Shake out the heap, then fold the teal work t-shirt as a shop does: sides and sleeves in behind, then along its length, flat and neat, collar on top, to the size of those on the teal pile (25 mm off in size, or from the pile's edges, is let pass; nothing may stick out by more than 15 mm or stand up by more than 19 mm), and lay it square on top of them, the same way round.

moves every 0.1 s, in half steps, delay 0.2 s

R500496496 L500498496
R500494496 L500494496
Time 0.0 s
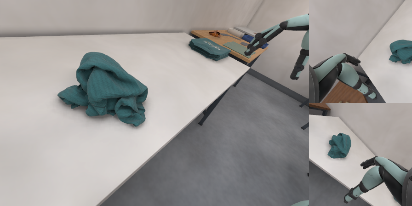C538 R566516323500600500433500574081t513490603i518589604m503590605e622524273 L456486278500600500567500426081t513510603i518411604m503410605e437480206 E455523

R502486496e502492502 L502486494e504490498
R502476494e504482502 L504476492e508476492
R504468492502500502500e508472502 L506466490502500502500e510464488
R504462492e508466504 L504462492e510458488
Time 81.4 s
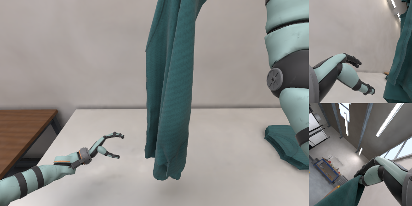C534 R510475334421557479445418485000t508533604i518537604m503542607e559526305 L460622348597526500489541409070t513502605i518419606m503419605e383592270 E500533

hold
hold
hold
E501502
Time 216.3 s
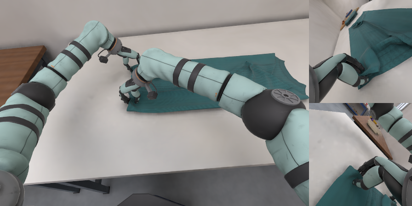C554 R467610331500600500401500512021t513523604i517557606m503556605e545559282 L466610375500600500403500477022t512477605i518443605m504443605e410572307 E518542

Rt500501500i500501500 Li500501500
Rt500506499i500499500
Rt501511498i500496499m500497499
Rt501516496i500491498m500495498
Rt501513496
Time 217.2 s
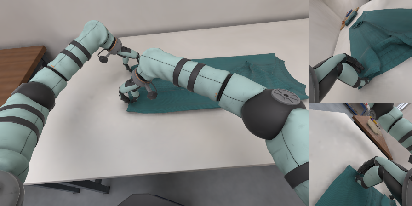C554 R467610331500600500401500512001t514537600i518550603m504552603e545559282 L465610375500600500403500477026t512480605i518442605m503441605e410572307 E518542

R494472496500498498500t499485503i500508501 L492474497
R498472496 L494472498
R500470496 L494470498
R500468496 L496468500
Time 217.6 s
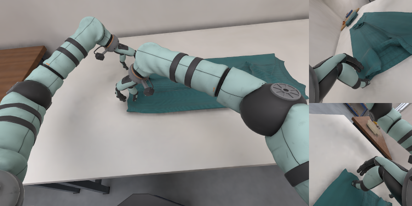C554 R465606331501600500401501511027t513520604i518559605m504560605e543555282 L463606375500600500403500477030t512482605i518440605m503439605e409570307 E518542

R500470496 L498470502
R502476496 L500474500
R502484496 L500482498
R502490498 L500490498
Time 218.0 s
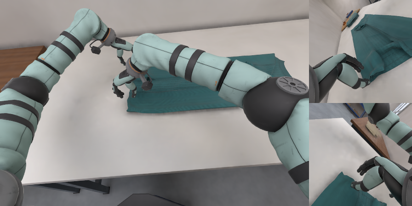C554 R465599331501600500401501511030t513518605i518560605m504560605e543552283 L462600376500600500403500477030t512482605i518440605m503439605e408567308 E518542

hold
hold
R514496493t500499500i500501500m500501500 L505496488498502502500t500501500i500499500m500499500
R529496490t500495500i500505500m500505500 L505496478498504506500t500505500i500495500m500495500
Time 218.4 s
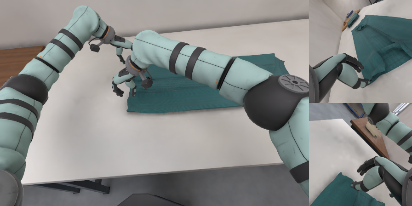C554 R465599331501600500401501511030t513518605i518560605m504560605e543551283 L462599376500600500403500477030t512482605i518440605m503439605e408566308 E518542

R541498489500500502500 L508494470499508510500
R547498485 L512494463497510512500
R547496485 L515496459497510512500
R543498489500500500500 L513496459497510512500
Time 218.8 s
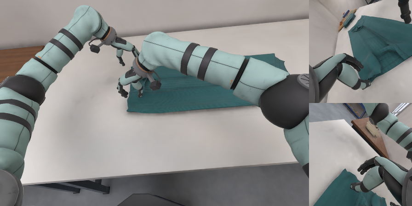C554 R472599328500600500401500511038t512514605i518565605m504565605e554552283 L463599370493600499402493482039t512486605i518435605m503435605e406566307 E518542

R537498490 L513500457495510510500
R533496492500500500500e530496500 L515504457495508510500
R530496494 L515512459497508510500
R526496494 L517518459497508508500
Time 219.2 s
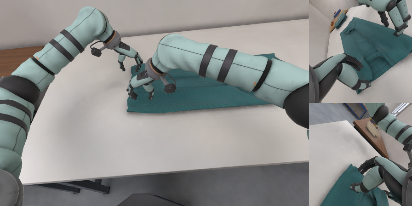C554 R480599326499600501401499512039t512513605i518565605m504565605e563551282 L465599361485599499402485489040t512487605i518435605m503434605e404565306 E518542

R518496495 L514518467498506506500
R512498495 L512512477498504504500
R506498496 L507506484
L503500492500502502500
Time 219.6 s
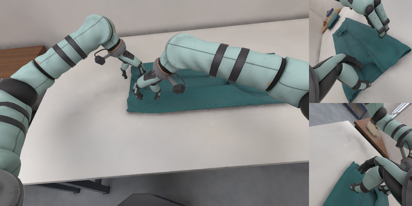C554 R484598325500600501401499512039t512513605i518565605m504565605e567551282 L467603354480598498402480494040t512487605i518435605m503434605e402566305 E518542

hold
L502496498500500500500
hold
L500496498
L500498498
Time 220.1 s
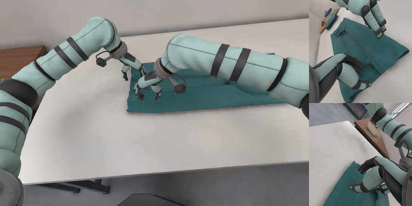C554 R485598325500600500401500512039t512513605i518565605m504565605e567551282 L467604354479598498402479494040t512487605i518435605m503434605e402566305 E518542

L500502498
L502506498
L502506498
L500504498
L500504498
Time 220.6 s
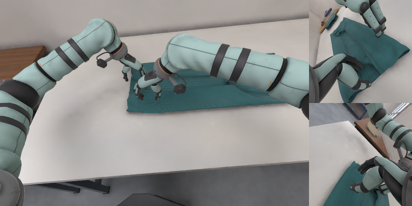C554 R485598325500600500401500512039t512513605i518565605m504565605e567551282 L467606354479598498402479494040t512487605i518435605m503434605e403567305 E518542

L502504498
L502506498
L502506498
L500504496
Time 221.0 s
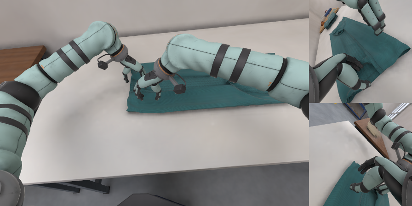C554 R485598325500600500401500512039t512513605i518565605m504565605e567551282 L467607354479598498402479494040t512487605i518435605m503434605e403568305 E518542

L500504496
L502506498
L502506498
L500506498
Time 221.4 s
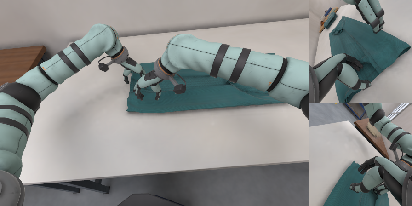C554 R485598325500600500401500512039t512513605i518565605m504565605e567551282 L468609354479598498402479494040t512487605i518435605m503434605e403569304 E518542

hold
L502498496
hold
hold
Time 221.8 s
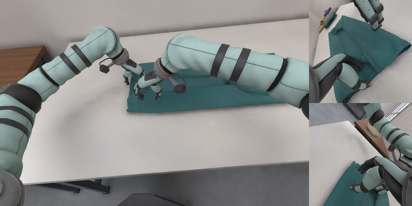C554 R485598325500600500401500512039t512513605i518565605m504565605e567551282 L467611354479598498402479494040t512487605i518435605m503434605e403570304 E518542

hold
L498498498
L496498498
L494496498502498500500
L492496495
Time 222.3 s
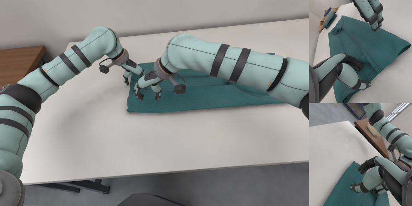C554 R485598325500600500401500512039t512513605i518565605m504565605e567551282 L467611354479598498402479494040t512487605i518435605m503434605e403570304 E518542

L490496495500500500500
L490496497
L490496497
L490496495
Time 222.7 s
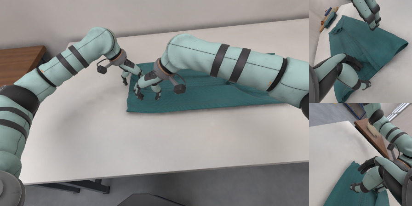C554 R485598325500600500401500512039t512513605i518565605m504565605e567551282 L465611354479598499402479494040t512487605i518435605m503434605e401570303 E518542

L494496496
L496496498
hold
hold
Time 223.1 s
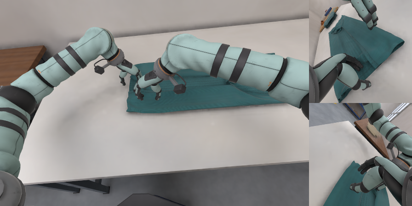C554 R485598325500600500401500512039t512513605i518565605m504565605e567551282 L463611354479598499402479494040t512487605i518435605m503434605e400569302 E518542

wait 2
L498498498
L496498496
L492496495
L488496495
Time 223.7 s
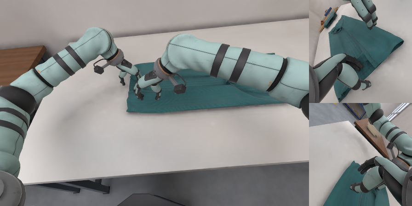C554 R485598325500600500401500512039t512513605i518565605m504565605e567551282 L463611354479598499402479494040t512487605i518435605m503434605e400569302 E518542

L488496495
L488496495
L488496497502502500500
L490496497
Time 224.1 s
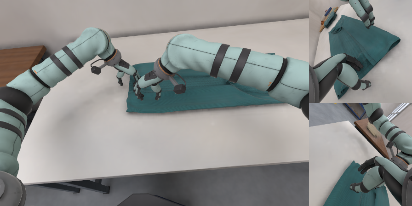C554 R485598325500600500401500512039t512513605i518565605m504565605e567551282 L460611353479598499402479494040t512487605i518435605m503434605e397569301 E518542

L492496495500500500500
L494498496
hold
L500496498
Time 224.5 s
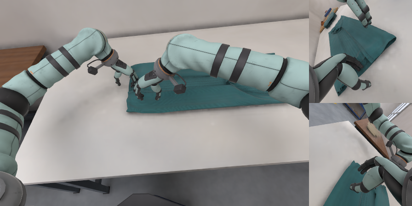C554 R485598325500600500401500512039t512513605i518565605m504565605e567551282 L458610353480598499402480494040t512487605i518435605m503434605e396569300 E518542

hold
hold
L498484498
L498470498
L500462496
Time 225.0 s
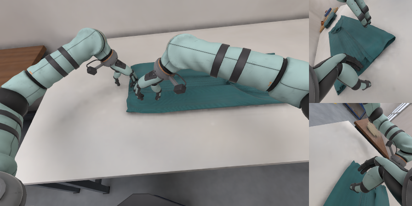C554 R485598325500600500401500512039t512513605i518565605m504565605e567551282 L458611353480598499402480494040t512487605i518435605m503434605e396569300 E518542

L502460498500498500500
L505464508500494496500
L513472521501492490500
L522480533503490488500
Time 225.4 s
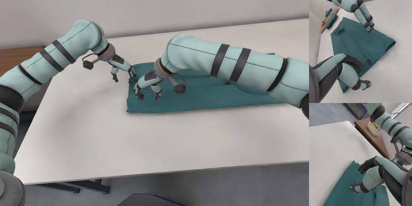C554 R485598326500600500401500512039t512513605i518565605m504565605e567551282 L457603354480598499402480493040t512487605i518435605m503434605e396564301 E518542

L527484544503490488500
L527486548503490488500
L525490548505490488500
L519494545505490488500
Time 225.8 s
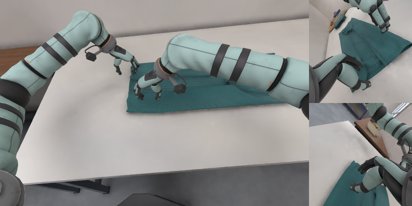C554 R485598325500600500401500512039t512513605i518565605m504565605e567551282 L463599362489599498402489486040t512487605i518435605m503434605e402565305 E518542

L513498543505490490500
L508502535505492492500
L505502522502494494500
L503500510
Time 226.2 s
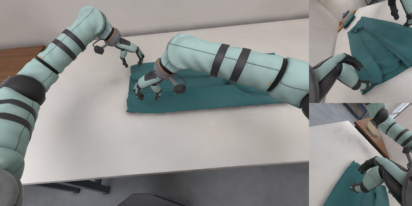C554 R485598325500600500401500512039t512513605i518565605m504565605e567551282 L467599371497600499402496479040t512487605i518435605m503434605e408566308 E518542

hold
L502496498502500500500
hold
R500496498t500499500i500501500m500501500 L500498496t500501500i500499500m500499500
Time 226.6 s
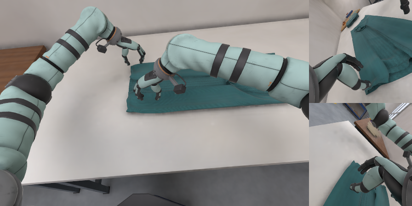C554 R485598325500600500401500512039t512513605i518565605m504565605e567551282 L468600375499600499403499477040t512487605i518435605m503434605e410567309 E518542

R488496501
R476498504 L498496498
R461500508 L496498498
R453502509 L496502496
R453504509 L496506496502500498500
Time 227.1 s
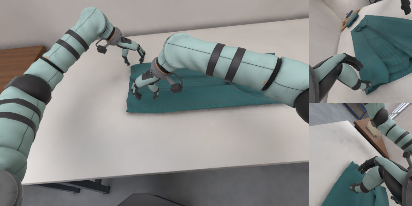C554 R481599327500600500401500512041t512513605i518566605m504566605e561552283 L467600375500600500403500477042t512488605i518434605m503433605e410567309 E518542

R457508507 L496508496
R466516506 L498510496
R472522506 L498514496
R480522503 L498518496
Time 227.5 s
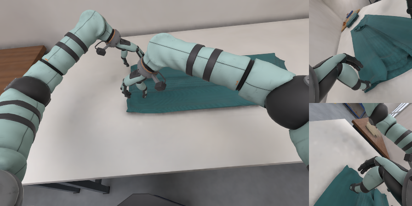C554 R471601330500600500401500511041t512513605i518566605m504566605e549554283 L467602375500600501403501477042t512488605i518434605m503433605e409569308 E518542

R488520499 L498516496
R494510498 L500506496
R500500498500500500500
hold
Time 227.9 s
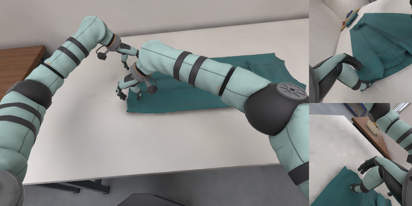C554 R467606331500600500401500511041t512513605i518566605m504566605e544556282 L466606374501600500403501477042t512488605i518434605m503433605e409571307 E518542

R502496496
hold
R500500496 L502500498
R500504496 L502504496
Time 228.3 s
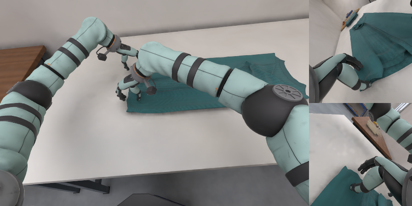C554 R467606331500600500401500511041t512513605i518566605m504566605e544556282 L466606374500600501403501477042t512488605i518434605m503433605e409571307 E518542

R502506498 L500504496
R502504498 L500504498
R500504496 L502506498
R500506494 L502506496
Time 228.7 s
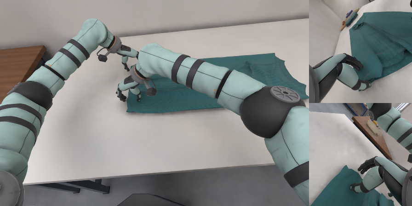C554 R467608332500600500401500512041t512513605i518566605m504566605e543557282 L466608374501600501403501477042t512488605i518434605m503433605e409571307 E518542

R500506496 L502504496
R500504496502500500500 L502502496
R500504496 L500504496
R502504496 L500504498498500502500
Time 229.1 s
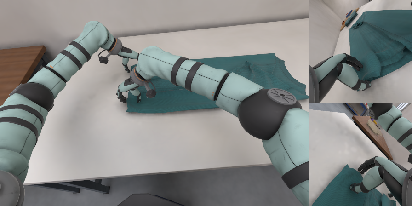C554 R466610331500600500401500512041t512513605i518566605m504566605e543559282 L466610374500600501403501477042t512488605i518434605m503433605e409572306 E518542

R500504496 L502504498
R500504498 L502504498500500500500
R502506496e492498499 L500506496
R502506496e494494500 L500506496
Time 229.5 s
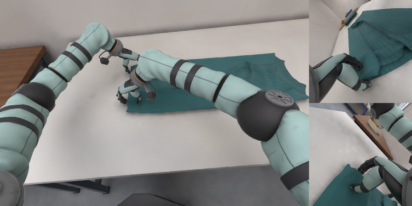C554 R466612332500600500401500511042t512512605i518566605m504566605e542560281 L466612374500600500403500477042t512488605i518434605m503433605e410573307 E518542

R502496498e494506498 L500496498
Rt502500500
hold
hold
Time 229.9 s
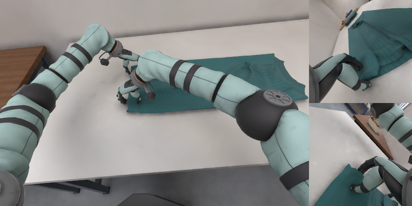C554 R466612332500600500401500512041t512512605i518566605m504566605e542559282 L466612375500600500403500477042t512488605i518434605m503433605e410573307 E518542

Lm500500501
hold
L502498498
R502500496 L502500498
hold
R502500498 L500502496i499499501
Rt501502500i500498500m500498500 Lt500498500i500501500m500502500
R502502498t501505500i500497500 Lt501495500i500503500
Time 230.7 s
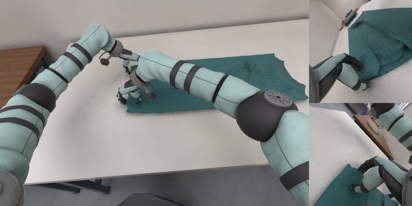C554 R466612332500600500401500512041t512512604i518566605m504566605e542560282 L466612375500600500403500477042t512488605i518434605m503434605e410573307 E518542

Rt501513498i500492499m500496499 Lt500498500i500502500
Rt501520496i500488498m500494498 Lm500501500
Rt502521495i500488497m500493498 L500502498t500499500i500503500m500503500
R502500496i500491498m500493499 L502502498t501492498i500505499
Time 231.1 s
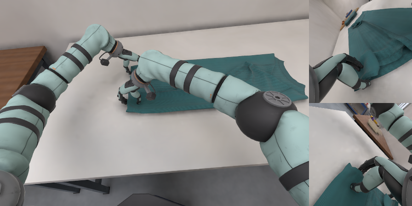C554 R466612332500600500401500512028t513520603i518559604m504562605e542560282 L466612375500600500403500477038t513485605i518435605m503435605e410573307 E518542

Rt501506499i500496500 L504502498t501483496i500511498m500505499
R506498496t500498502i500500501m500498501 L504502500t502474492i500517496m500509498
R506500498t499496503m500499501 L504502500t502475491i499518495m500509497
R506500498t499495502i500502501m500499501 L504500498t502482493i499514496m500508498
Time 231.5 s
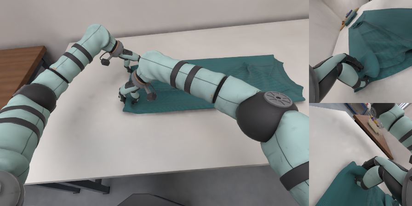C554 R466613332500600500401500512008t514533601i518551603m504556604e542560282 L467612375501600500403501477022t513475603i518441604m503439604e410573307 E518542

R506500496i500501501m500498500 L506500498t501491497m500506499
R508502497t499495502 L506500498t501493498i500508498
R508502497t499497501i500499500 L506502498t501491497i500510497m500505500
R508502497t500503500i500495499m500497500 L506502498
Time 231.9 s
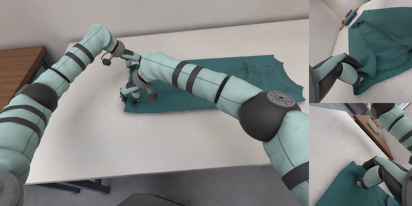C554 R468613332500600501401500512009t514532602i518553604m504555604e544560282 L468613375500600500403500477001t514462599i517450603m503447603e412573308 E518542

R508502499t501510497i499490497m500494499 L506502500t501489495i500511496m501506499
R506502498t502517492i499485494m500491497 Lt501488495i500512496
R506502498t502518492i499485494m500491497 L504504498t501486494i500513495m500506498
R506502498 L506504498t501485493i499514495m500507498
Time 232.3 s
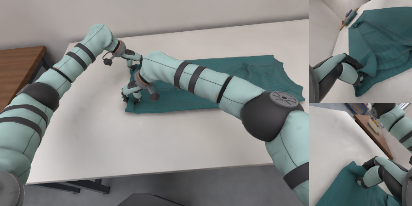C554 R469613332500600501401500512002t513536601i517550604m504551604e545560282 L469613376500600500403500477000t514463600i517451604m504449603e413573308 E518542

R508502499t503517492i500485494m500493497 L506504498t501484493i499514494
R508502499t503518492i500484494m500492497 L506504500t502483492i499515494
R508502499t503518491i500483493 L506504500m500507498
Rm501491497 L506502500i500516493m500507497
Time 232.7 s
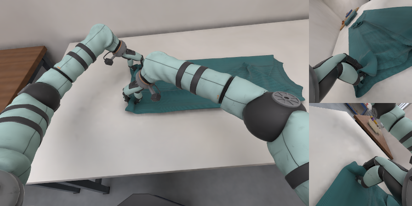C554 R470613332500600501401500512001t513537601i517550604m503550604e546561282 L470613376500600500403500477000t514463601i517451604m503450604e413574309 E518542

R506502498t503519490i501482492 L508504501t502482491
R508502499 Lm501507497
R508504499 L506502498
Rm500491496
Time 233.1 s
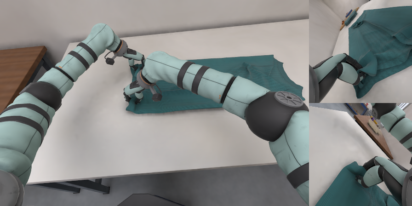C554 R471613332500600501401500512000t514537601i518550604m504549605e548561282 L471612376500600500403500477000t514463601i516451604m503451604e414573309 E518542

R504502498
hold
hold
hold
L502504498
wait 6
R504498498 L502498498
R506492498 L504492498
R508482499 L508484499i501517493
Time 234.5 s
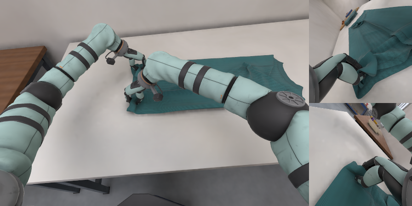C554 R471613332500600501401500512000t514537601i519550604m504549605e548561282 L471612376500600500403500477000t514463601i516451604m504451604e414573309 E518542

R508474497 L508476499m500507497
R508472495 L508470497
R508472497 L508470497t501481491m500508497
R506478496498500500500 L506478496
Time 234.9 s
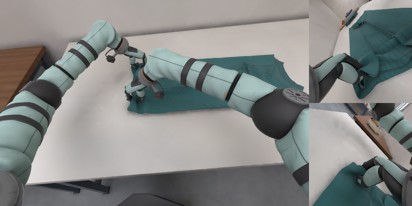C554 R472610331500600500401500512000t514536602i519549604m504549605e550559282 L472610376500600500403500477000t515463601i518450605m504451604e414572309 E518542

R506484498 L504484498
Lt501480490i497518492m500509496
hold
L502496496i497519492
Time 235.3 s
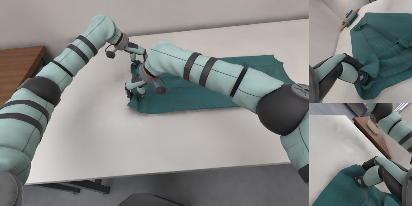C554 R473606331500600500401500512000t514536602i519549604m504549605e551557283 L473605376500600500403500477000t515462602i520450605m504451605e415570310 E518542

Lm501509496
hold
Lt501479489
Li496519491
hold
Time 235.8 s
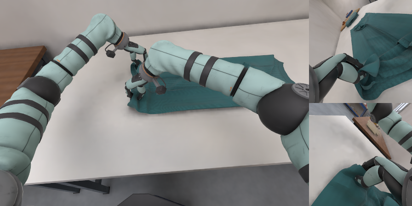C554 R473605331500600500401500512000t514536602i519549604m504549605e551556283 L473605376500600500403500477000t516463602i520450606m504451605e415570310 E518542

Lm500510495
hold
Li491517492
hold
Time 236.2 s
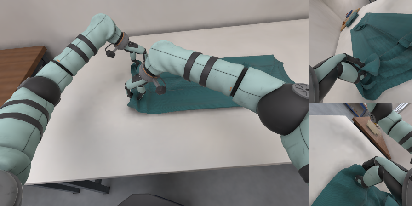C554 R473605331500600500401500512000t514536602i519549604m504549605e551556283 L473605376500600500403500477000t517463602i526452605m503451605e415570310 E518542

hold
Lt499477488
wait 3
R498498496 L496498498
R492498496 L490502495
R486500495502500498500 L484506493
R482502493 L482508493502500502500
